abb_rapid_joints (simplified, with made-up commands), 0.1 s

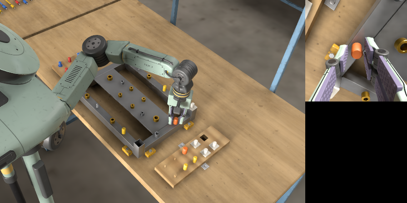R joints -22 105 79 100 -107 -98 -110, 651 -244 68, 0 0 -100, -49 87 0, 27. Torso joints 586. Base. Camera -139 -736 1146, 54 42 -73, 67 -74 6
MoveAbsJ [-22.3,104.9,78.8,100.3,-106.7,-98.3,-109.7], v10, fine, tool0;
g_MoveTo 27.2;
Set_torso [585.7];
Set_base [0.0,0.0,0.0];

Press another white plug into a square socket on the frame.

MoveAbsJ [-20.8,106.4,77.2,98.0,-108.1,-100.1,-109.6], v150, fine, tool0;
